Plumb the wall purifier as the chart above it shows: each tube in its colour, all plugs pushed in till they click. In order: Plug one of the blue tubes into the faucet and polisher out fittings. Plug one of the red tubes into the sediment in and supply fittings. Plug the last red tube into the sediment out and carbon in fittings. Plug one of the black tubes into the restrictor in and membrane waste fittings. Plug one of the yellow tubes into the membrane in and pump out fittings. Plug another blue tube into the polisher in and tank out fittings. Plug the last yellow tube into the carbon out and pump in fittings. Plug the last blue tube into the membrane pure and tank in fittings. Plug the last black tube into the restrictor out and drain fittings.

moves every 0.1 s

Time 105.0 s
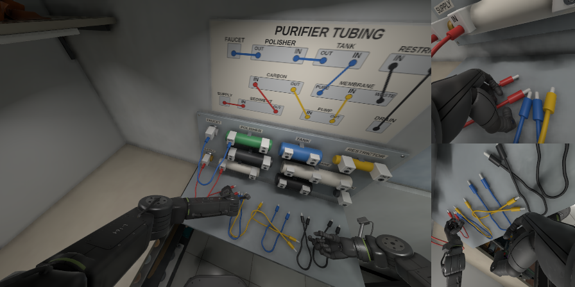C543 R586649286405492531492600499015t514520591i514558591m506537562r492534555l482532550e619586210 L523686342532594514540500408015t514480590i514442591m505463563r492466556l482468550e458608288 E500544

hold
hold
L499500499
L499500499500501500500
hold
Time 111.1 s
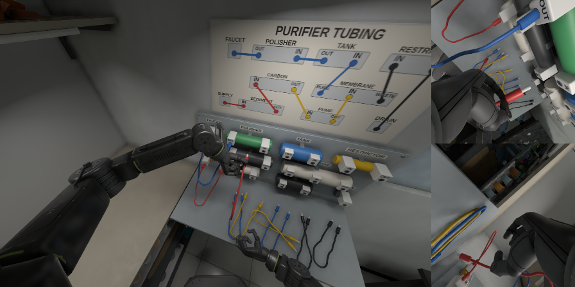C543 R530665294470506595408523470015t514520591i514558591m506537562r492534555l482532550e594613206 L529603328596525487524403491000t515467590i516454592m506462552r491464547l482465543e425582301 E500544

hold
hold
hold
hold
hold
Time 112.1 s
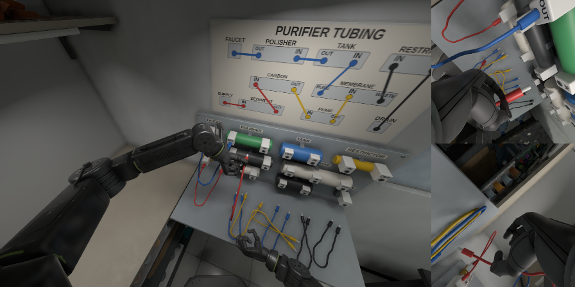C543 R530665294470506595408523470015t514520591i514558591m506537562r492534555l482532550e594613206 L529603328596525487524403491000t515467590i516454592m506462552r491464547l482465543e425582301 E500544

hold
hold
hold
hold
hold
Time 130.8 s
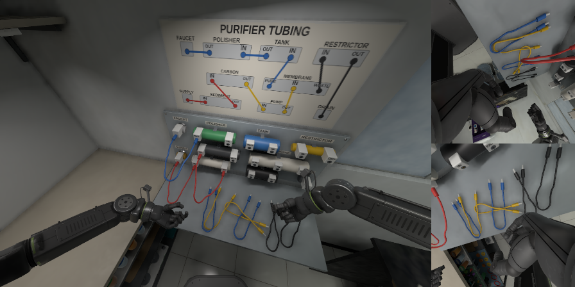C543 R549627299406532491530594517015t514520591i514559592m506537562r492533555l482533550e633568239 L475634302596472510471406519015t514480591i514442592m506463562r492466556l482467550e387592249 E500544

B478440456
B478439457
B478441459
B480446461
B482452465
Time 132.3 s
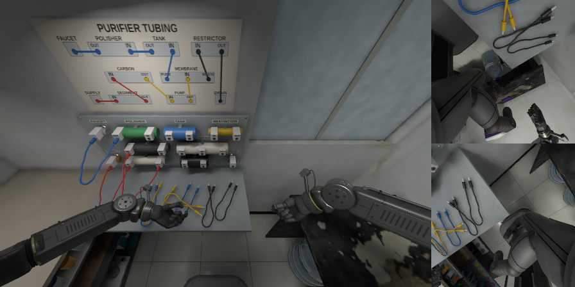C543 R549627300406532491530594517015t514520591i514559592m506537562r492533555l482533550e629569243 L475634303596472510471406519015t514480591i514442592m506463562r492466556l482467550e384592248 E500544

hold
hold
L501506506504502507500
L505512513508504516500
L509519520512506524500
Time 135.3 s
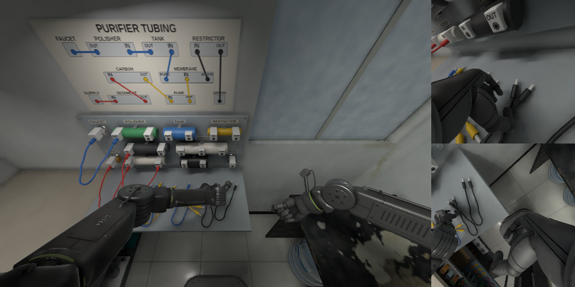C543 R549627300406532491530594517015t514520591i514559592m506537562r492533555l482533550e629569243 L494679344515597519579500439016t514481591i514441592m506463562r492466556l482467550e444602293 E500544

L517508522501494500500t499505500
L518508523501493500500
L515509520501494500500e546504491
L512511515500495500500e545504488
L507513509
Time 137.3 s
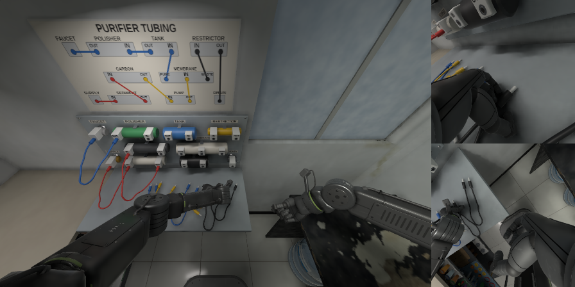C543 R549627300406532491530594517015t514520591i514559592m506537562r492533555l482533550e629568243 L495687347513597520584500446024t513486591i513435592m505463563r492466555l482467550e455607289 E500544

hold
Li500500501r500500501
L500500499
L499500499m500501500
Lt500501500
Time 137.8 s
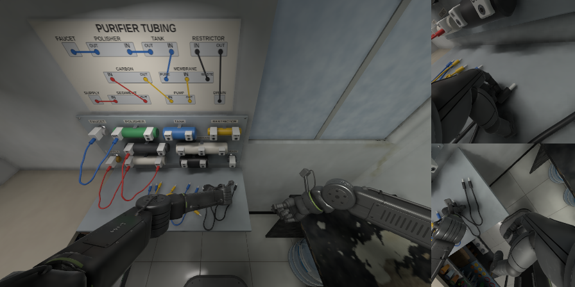C543 R549627300406532491530594517015t514520591i514559592m506537562r492533555l482533550e628569243 L497687346513597520584500446024t513486591i513435592m506463563r492466556l482467550e456607289 E500544

hold
hold
hold
hold
Li500500499
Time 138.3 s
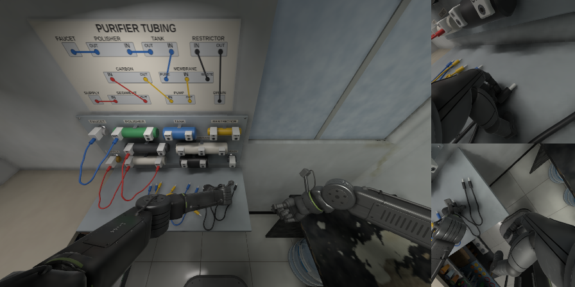C543 R549627300406532491530594517015t514520591i514559592m506537562r492533555l482533550e628569243 L497687346513597520584500446024t513486590i513435592m506464563r492466556l482467550e456607289 E500544

hold
hold
hold
Lt500501500i500499500m499499500
L497499500t498505501i499495501
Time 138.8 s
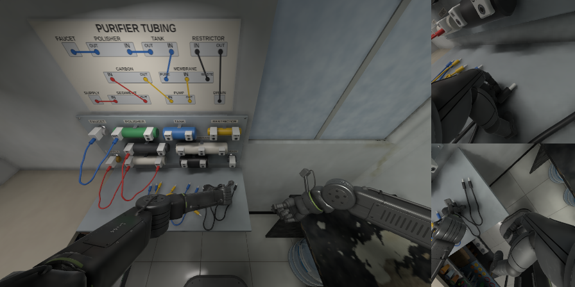C543 R549627300406532491530594517015t514520591i514559592m506537562r492533555l482533550e628569243 L497687346513597520584500446025t513486590i513435591m505463562r492466556l482467550e456607289 E500544

L495499500t498506501
L492499501t498506500
L490500501t498505500i500499500
L488500501t499503500
L487500500
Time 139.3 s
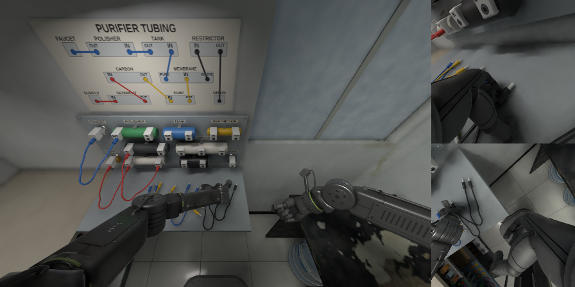C543 R549627300406532491530594517015t514520591i514559592m506537562r492533555l482533550e628569243 L493687347513597520584500447034t513494591i513431592m505463563r492466556l482467550e453607289 E500544

L488500500t499499500
L491499500
L494494500t499498500e494496504
L497488499t499498499e492494506
L500482498t500498500e490491508
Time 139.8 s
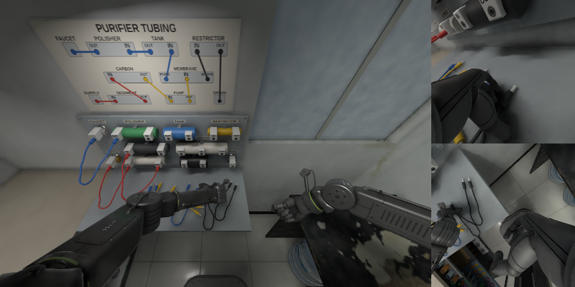C543 R549627300406532491530594517015t514520591i514559592m506537562r492533555l482533550e629569243 L491685347513597520584500446032t512491591i513431592m505463563r492466556l482467550e450606290 E500544

L502479495t501499500e491482515
L505480490e497471523
L506484484e503465526
L503490486e505473519
hold
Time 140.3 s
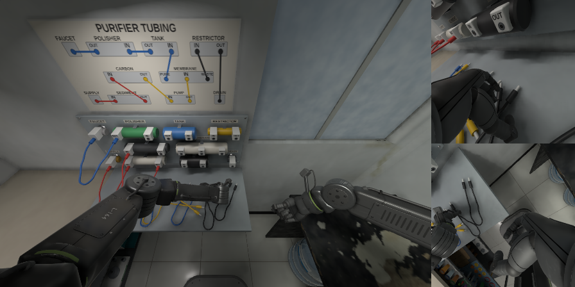C543 R549627300406532491530594517015t514520591i514559592m506537562r492533555l482533550e628568243 L493678343513597521584500446031t513491591i513431592m505463563r492466556l482467550e448596298 E500544

hold
hold
hold
hold
L496505509t501495499i501505500
L493511519t501489499i501510500
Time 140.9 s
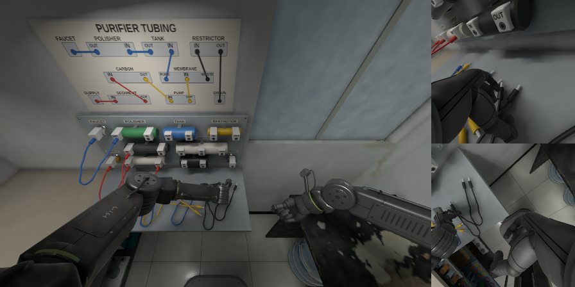C543 R549627300406532491530594517015t514520591i514559592m506537562r492533555l482533550e629569243 L493678343513597520584500446030t513490591i513432592m505463563r492466556l482467550e449595299 E500544

L492515523t500495500i500503499m501501500r500500499
L493517522t501487497i502513495m501501498r500500498l500500499
L496517515t501500500i500504500m501500500r500500499l500500501
L498516508t500501500l500500501
L499510500t500502501m500500501r500500501
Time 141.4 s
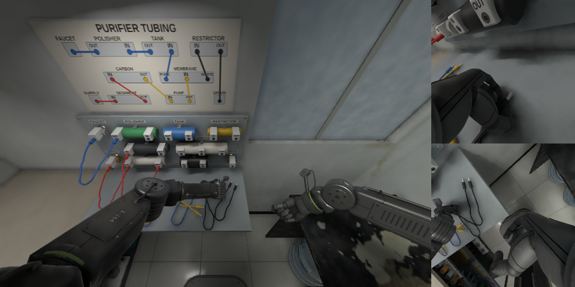C543 R549627300406532491530594517015t514520591i514559592m506537562r492533555l482533550e629568242 L491685351513597520585500447014t514480590i514443590m506463562r492466555l482467550e455599296 E500544

L500505494t500493498i501508497m500500499r500500499l500500499
L504501492t502482493i504517491m500500497r500500498l500500498
L509500492t500500501i499498501m499500500r500500501l501500500
L513500493i498492503l500500501
L515500494t500507503i496489504m500500502l500500501
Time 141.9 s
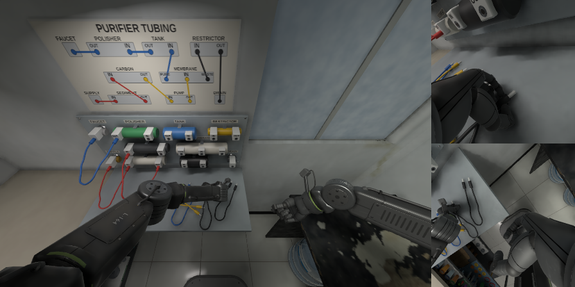C543 R549627300406532491530594517015t514520591i514559592m506537562r492533555l482533550e629569243 L494687349513597520584500446010t514476590i516445591m505463562r492466555l482467550e457600295 E500544

L515500495t500504501i498496501
L514499496t500501500
L509499497i500502499e508505494
L503499498e503506495
L497499497i500501500e496506496
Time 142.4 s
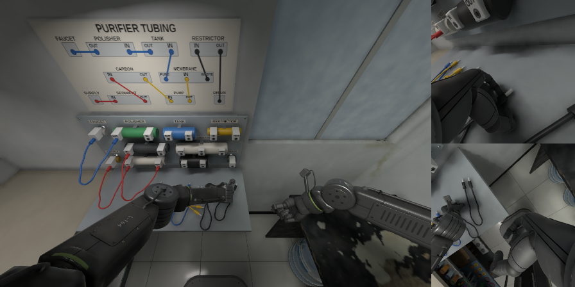C543 R549627300406532491530594517015t514520591i514559592m506537562r492533555l482533550e628569243 L498687348513597520585500447015t514480591i514441592m505463562r492466556l482467550e460602293 E500544

L493499495e491505498
L494499491
L495499489
L496500489
L497501490
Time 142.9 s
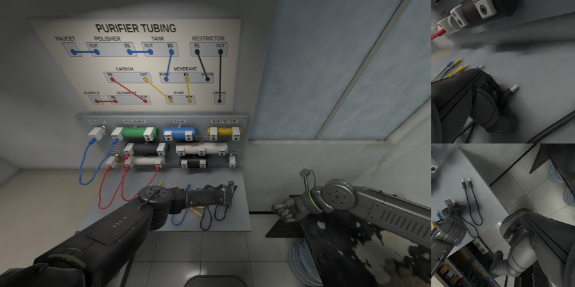C543 R549627300406532491530594517015t514520591i514559592m506537562r492533555l482533550e629569243 L497687346513597520584500447015t514480591i514442592m505463562r492466556l482467550e456603292 E500544

L498501493
hold
hold
L499499498
hold
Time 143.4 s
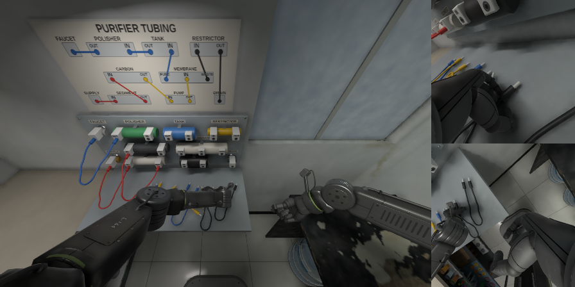C543 R549627300406532491530594517015t514520591i514559592m506537562r492533555l482533550e628569243 L496687344513597520584500447014t514480591i514442592m505463562r492466556l482467550e455603292 E500544

hold
hold
hold
hold
hold
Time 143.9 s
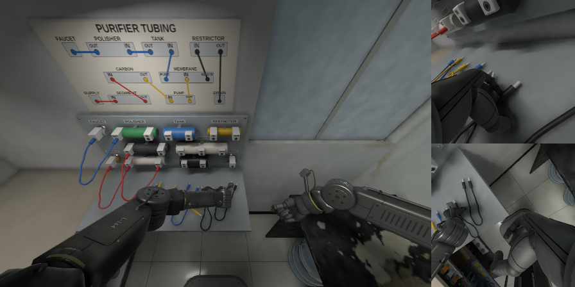C543 R549627300406532491530594517015t514520591i514559592m506537562r492533555l482533550e628569243 L496687343513597520584500447014t514480591i514442592m505463562r492466556l482467550e455603292 E500544

hold
hold
hold
hold
hold
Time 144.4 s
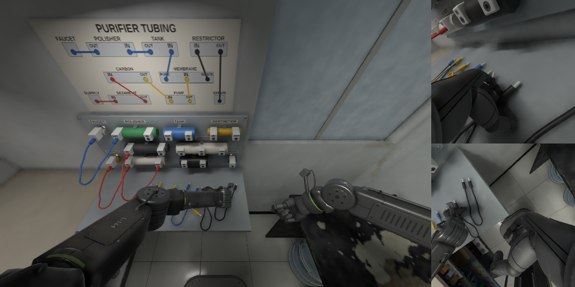C543 R549627300406532491530594517015t514520591i514559592m506537562r492533555l482533550e628569243 L496687343513597520584500447014t514480591i514442592m505463562r492466556l482467550e455603292 E500544

hold
hold
hold
hold
hold
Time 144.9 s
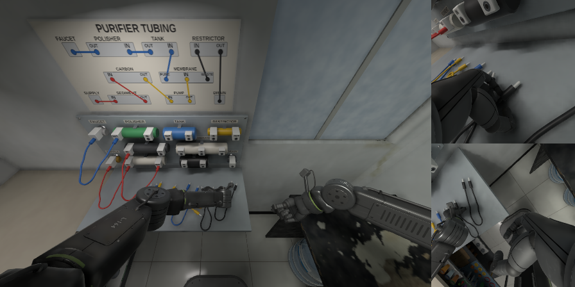C543 R549627300406532491530594517015t514520591i514559592m506537562r492533555l482533550e628569243 L496687343513597520584500446014t514480591i514442592m505463562r492466556l482467550e455603292 E500544

hold
hold
L497499500
L495499500
L494499499
L495500497
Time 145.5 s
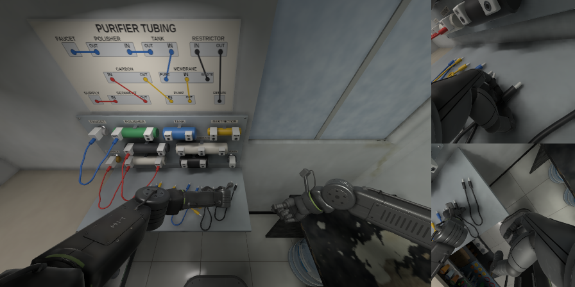C543 R549627300406532491530594517015t514520591i514559592m506537562r492533555l482533550e628569243 L495687344513597520584500446014t514480591i514442592m505463562r492466556l482467550e454603292 E500544

L496500496
L497500495
L498499495
hold
hold
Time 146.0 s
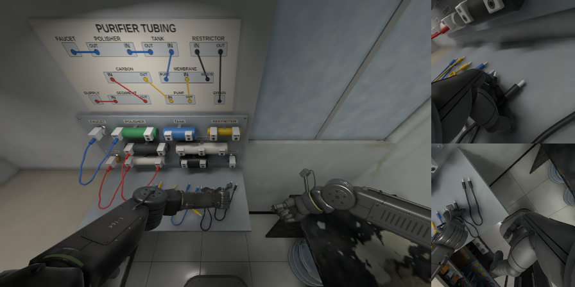C543 R549627300406532491530594517015t514520591i514559592m506537562r492533555l482533550e628569243 L495687342513597520584500446014t514480591i514442592m505463562r492466556l482467550e452604292 E500544

hold
hold
hold
hold
L500499500t501495500i501505500
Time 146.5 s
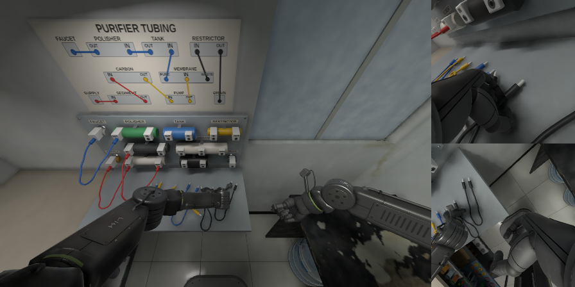C543 R549627300406532491530594517015t514520591i514559592m506537562r492533555l482533550e628569243 L494687342513597520584500446014t514480591i514442592m505463562r492466556l482467550e452604292 E500544

L500499501
Li501505500
Lt500498500i500505500
Li500505500
Lt500498500i501505500
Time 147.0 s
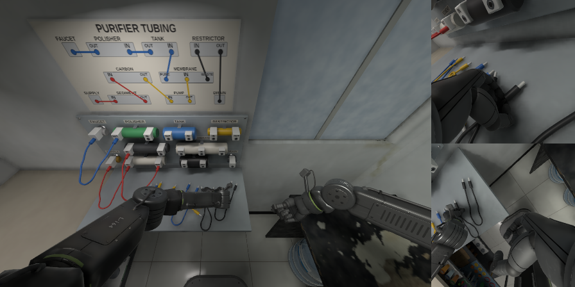C543 R549627300406532491530594517015t514520591i514559592m506537562r492533555l482533550e628569243 L495687343513597520584500447005t515474591i515449592m505463562r492466556l482467550e453604292 E500544

Lt500497500i501505500
Lt500497500i501505500
Lt500496500i501505500
R498500498499501501500 L499497499t500496500i501505499
R494503496493504505500 L499486498500500499500t500495499i500500499
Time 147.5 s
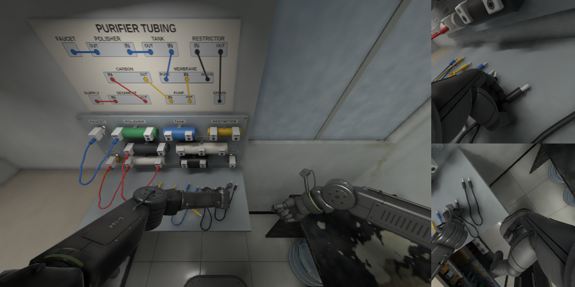C543 R549627300405531491530594517015t514520591i514559592m506537562r492533555l482533550e628569243 L495687343513597520584500446000t515472592i516455593m505463562r492466556l482467550e453603292 E500544

R489507494486508509500 L498471498499499496500t499494499i499500499e480481515
R484510491479512514500 L495453498496497487500t500494497i500507496r500500499e460470521
R480512490475515517500 L492441498492494478500t502484490i503518488m500500498r500500498l500500498e444465520
R477513488473516518500 L490432498489493471500t504476480i506525478m500500497r500500497l501500498e433465512
R476513487472518517500 L490428499488492467500t505472475i507527472l501500498e432468503
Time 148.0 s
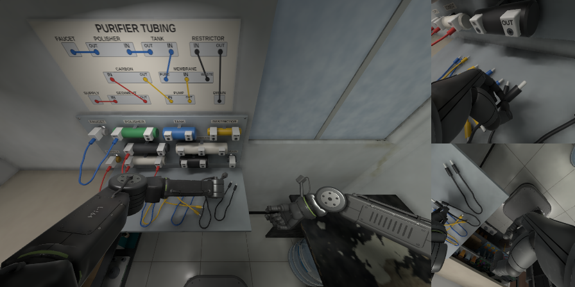C543 R542630297401512501511598487015t514520591i514559592m506537562r492533555l482533550e627576243 L494669342531594515585480452000t515469591i516455592m506463561r492466554l482467549e436593298 E500544

R475513486472518517500 L491426499488492465500i507526473m500500497r500500498l501500498e434471495
R474513485471519516500 L491426499489492465500r500500498e440474490
R473513485471520515500 L491426499489492465500t505474478i507527475m500500497r500500498l500500498e445477486
R472512485471520514500 L491427498488492465500r500500498l500500498e451480483
R471511485471521514500 L492428498488492465500m500500497r500500498e456484480
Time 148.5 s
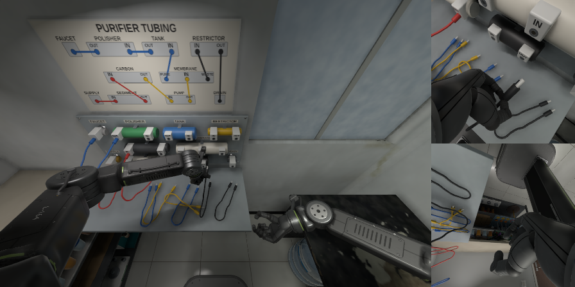C543 R532635292404495527481584450015t514520591i514559592m506537562r492533555l482533550e624585241 L492640341570571508569435468000t515467590i516454591m506463557r492467551l482467546e412583295 E500544

R470511485471521513500 L492428498488492465500r500500498l500499498e461485479
R468511485471521512500 L492429498489492464500m500500498r500500498e465486479
R467511486471521510500 L492429498489492464500m500499498r500499498e469489479
R466510486470522509500 L493429497489492464500l500499499
R464509487470522508500 L494431498489492465500
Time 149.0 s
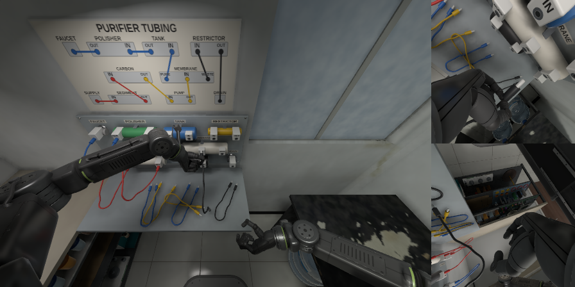C543 R520640288418497557450553431015t514520591i514559592m506537562r492533555l482533550e619594237 L490610341594532509533406488000t515467590i516454591m506462553r492466548l482466544e398577287 E500544

R462509488470522507500 L494438498490493469500r499499499l500499499
R460508489470522506500e486517518 L495449498491495474500
R459507491469522505500e485513536 L497466498494497482500r500499499
R458507492469522505500e481513546 Lr500499499
R457507494469522503500e474517548
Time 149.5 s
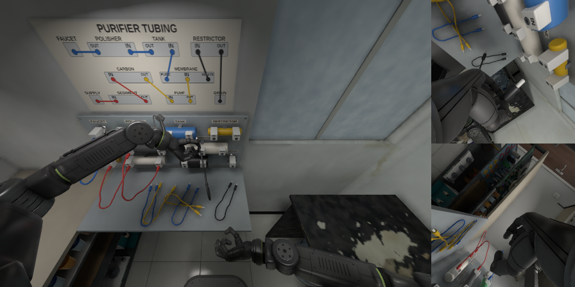C543 R504644285439520577425517436015t514520591i514559592m506537562r492533555l482533550e613602245 L489591341599501514501400500000t515467590i516454591m506462553r492465547l482465543e393577282 E500544

R456509495468521501500e466522543 Lr500499500
R454509496468520500500e458526538 Lt504477481i506526479m500500499
R452508497468519499500 Lt503481486i505523484m500499498r500499499l500499499
R456506499472518499500 Lt502485490i504519488
R462505500476515499500 L500499499t502487492i503517491
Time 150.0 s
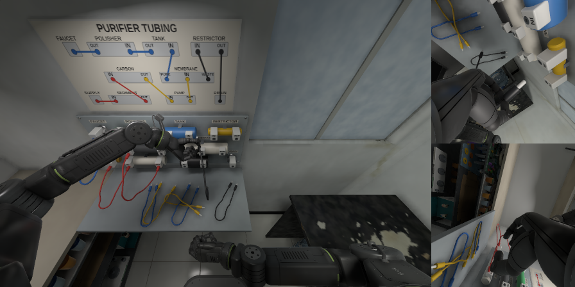C543 R486648285462554575409492459015t514520591i514559592m506537562r492533555l482533550e597613260 L489590341599500514500400500000t515468590i516454592m506461551r492464546l482464542e393577281 E500544

R476503500485509499500 Li503516490
R488501499492505500500 Lm500501501
Li503516489l500501501
Lr500500501
hold
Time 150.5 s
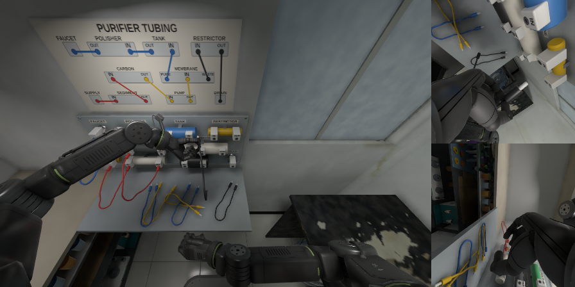C543 R480650284468564570406488469015t514520591i514559592m506537562r492533555l482533550e589616262 L489590341599500514500400500000t515470591i516455592m506462552r492463546l481465542e393577281 E500544

hold
hold
hold
L502499499
hold
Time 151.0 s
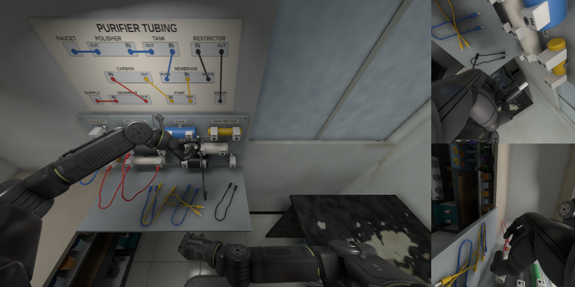C543 R480650285468564570406488469015t514520591i514559592m506537562r492533555l482533550e589616262 L489590341599500514500400500000t515470591i516455592m506462552r492464547l481465543e393577281 E500544

hold
hold
hold
hold
hold
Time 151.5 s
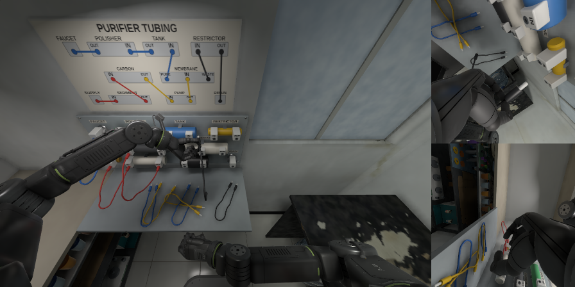C543 R480650285468564570406488469015t514520591i514559592m506537562r492533555l482533550e589616262 L489590341599500514500400500000t515470591i516455592m506462552r492464547l481465543e394577282 E500544

hold
hold
hold
R504499511507497500500
R509499524514494499500
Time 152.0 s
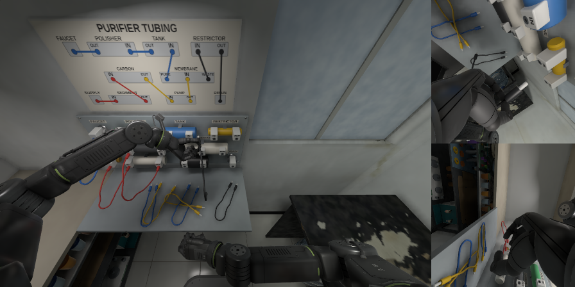C543 R480650285468564570406488469015t514520591i514559592m506537562r492533555l482533550e590616262 L489590341599500514500400500000t515470591i516455592m506462552r492464547l481465543e394577282 E500544

R514500538522491499500 L501500499
R518500546526490499500
R519500551529489499500
R520500552530488499500
R520500553530488499500
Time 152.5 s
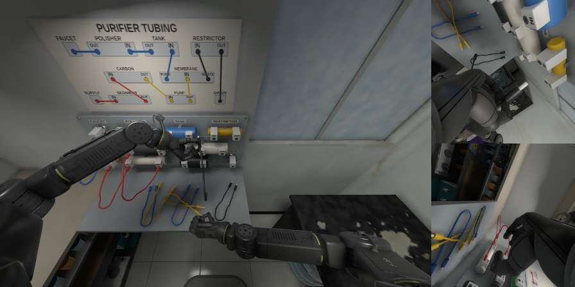C543 R486649304457536583412503453015t514520591i514559592m506537562r492533555l482533550e595611265 L489590341599500514500400500000t515470591i516455592m506462552r492464547l481465543e393577281 E500544

R519500551530489498500
R517500545526490498500
R514501535521492499500
R510501522513495499500
hold
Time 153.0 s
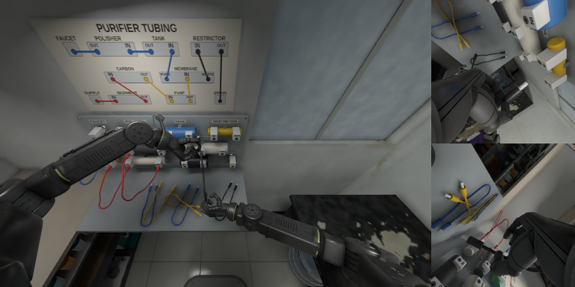C543 R491648321446509584419521446015t514520591i514559592m506537562r492533555l482533550e594614261 L489590341599500514500400500000t515470591i516455592m506462552r492464547l481465543e393577281 E500544

hold
hold
R500499499
hold
R499503502500500501500
R498509507501500501500
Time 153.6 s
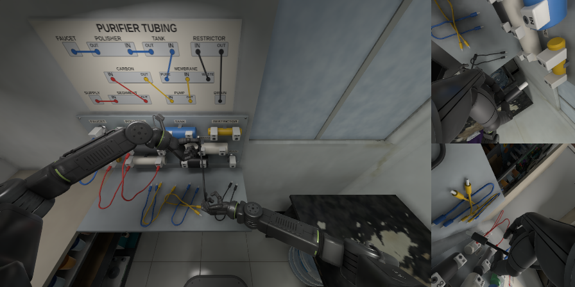C543 R492648323446506584419523446015t514520591i514559592m506537562r492533555l482533550e594614261 L489590341599500514500400500000t515470591i516455592m506462552r492464547l481465543e393577281 E500544

R496512510501500502500
R494510512
R493505512
R493502511
R495499508
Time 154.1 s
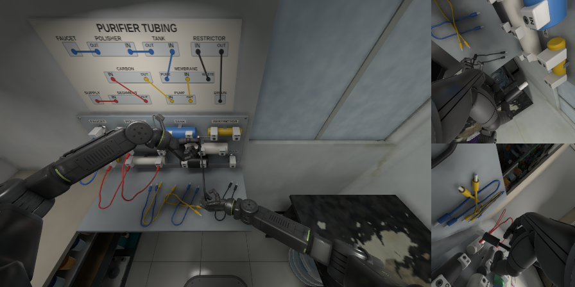C543 R490652328445504584419522446015t514520591i514559592m506537562r492533555l482533550e588618261 L489590341599500514500400500000t515470591i516455592m506462552r492464547l481465543e394577281 E500544

R497499504
hold
hold
hold
hold
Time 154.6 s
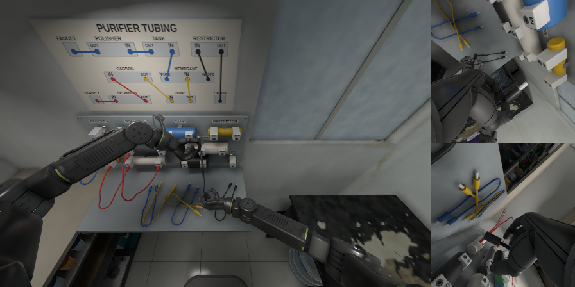C543 R489652329446504584419522446015t514520591i514559592m506537562r492533555l482533550e587618262 L489590341599500514500400500000t515470591i516455592m506462552r492464547l481465543e393577281 E500544

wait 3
R501499499t500505500i500495500
R501498499
Ri500495500
Ri500495500
Ri501495500
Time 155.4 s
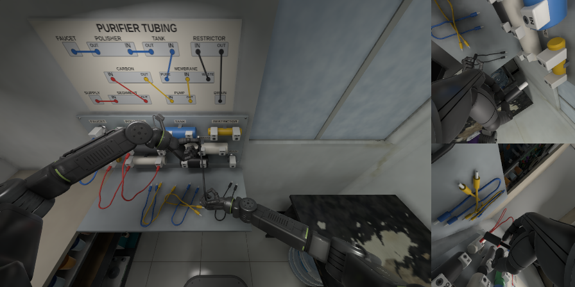C543 R489651329446504584419522446007t514525591i515553592m506537562r492533555l482533550e587617262 L489590341599500514500400500000t515470591i516455592m506462552r492464547l481465543e393577281 E500544

Rt500502500i501495500
Rt500503500i501495500
Rt500503500i500495500
Rt500503500i500495500
R501499499502499500500t500504499i500495499 L502500498500499499500
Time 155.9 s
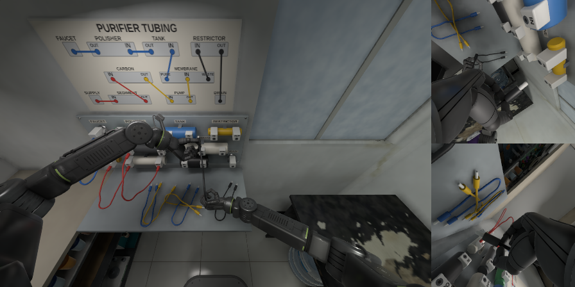C543 R489651329446504584419522446001t514528591i516546592m506537562r492533555l482533550e587617262 L489590341599500514500400500000t515470591i516455592m506462552r492464547l481465543e393577281 E500544

R504496502508498499500t500505499i501495498 L509507498501497494500
R509492507515496497500t500505499i501495498 L516514498502495487500
R514487511522495496500t500506496i501494496 L523523501501493479500
R517484514528494495500t503518488i504483487m500500498r500501498l500500498 L527528505500493474500t502483489i503517488
R518483515531493494500t504527479i506477477m500500497r500500497l501500498 L528532511497493471500t502480487i504519485
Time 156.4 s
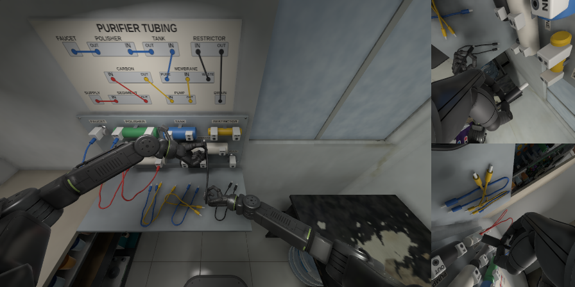C543 R493647332441489580423537448000t515530591i516544592m506537562r492534555l482533550e587618260 L496596341596481520480402498000t515470591i516455592m506462552r492464547l481465543e396586279 E500544

R518482516532493494500t503523484i505480483 L527532516496495472500t503478484i505521482
R518481517532493494500t502518489i504483488m500500497r500500498l501501498 L521527520496496477500t504475481i506523479
R519481516532493494500t502515492i503486491r500500498l501500498 L515519521497498484500t505473478i507525476
R519480516532493494500m500500497r500500498l500500498 L509511520498498491500t505472476i507526474
R518480516532493495500t502517490i504484489r500500498l500500498 L504505518
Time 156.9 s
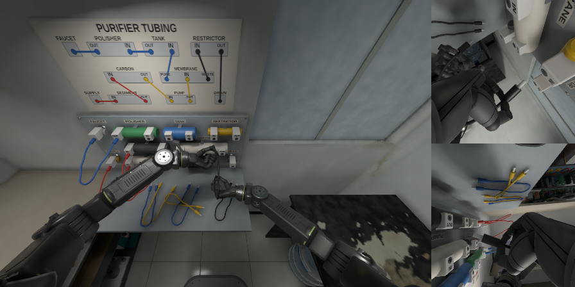C543 R500639338431462562432564464000t515530591i516544592m506537557r492534551l483533546e586619260 L503605349585455526453412502000t515469590i516455591m506462552r492464547l481465543e410603277 E500544

R518479517532493495500m500500497r500500498l500500498 L501501513499499498500
R517479517531493495500r500500498 Lt504475481i506525479r500500499
R515481515527494495500t502515491i503485490m500500498r499501498l500501498 Lt503479485i505522483m500499499l500499499
R512485511522495496500m500500498 Lt502483489i504519487r500499498
R508490507514497498500m500501498 Lt502486491i503516490r500499499
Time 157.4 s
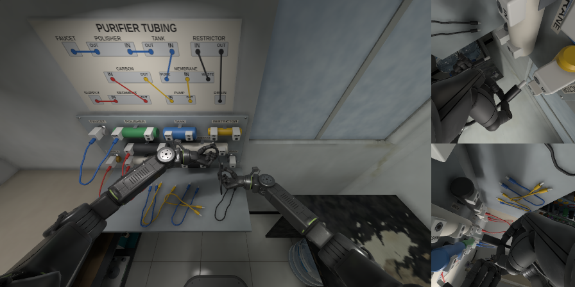C543 R506631344423447536440579487000t515530591i516544592m506537554r492534548l482534544e585617264 L504605353584453527451413502000t515469591i516455592m506461551r492463546l481464542e412604279 E500544

R504495503508499499500r500501499l500501499
Lm500501501r500500501
R500499499r500501499 Ll501501501
Rr500501499
hold
L500500500503501500500
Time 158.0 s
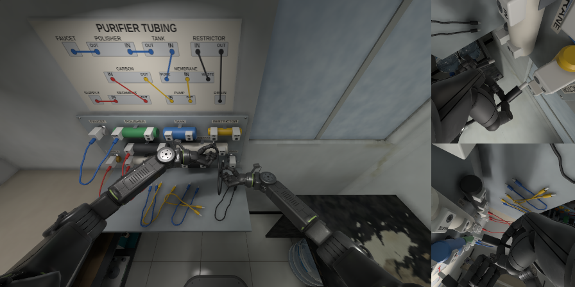C543 R507630345422445531441580492000t515530591i516544592m506538552r492536547l482535543e585617265 L504605353584453527451413502000t515470591i516455592m506462552r492463547l482465543e412604279 E500544

L500501503508501500500
L501502506511501500500
L501501507511501500500
L501501506
L500499506
